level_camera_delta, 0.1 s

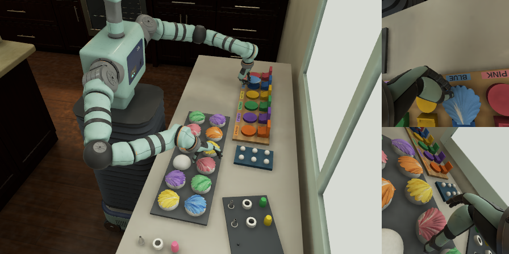R 57 888 816, 7 100 3, 96 -7 27, 81, tips 13 -14 102, 18 92 102, 3 93 104. L 310 887 1395, 57 76 33, 69 -65 32, 1, tips 13 -32 104, 18 -46 105, 3 -47 105. Base. Camera 1811, 0 66 75, 100 1 0

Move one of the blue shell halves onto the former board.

R500521500500500500500t500500500m500499499 L499512501500500500499t500496499i500502499m500501500 B500500500
